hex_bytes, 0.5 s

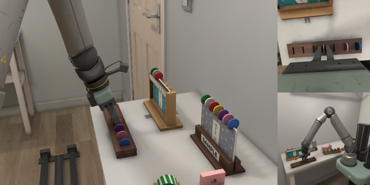R -85 429 761, 33 94 8, 25 0 -97, 16. Base. Camera 473, -2 41 91, 100 4 0

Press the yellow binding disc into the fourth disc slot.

8027FF7F6800800800FFF800800800
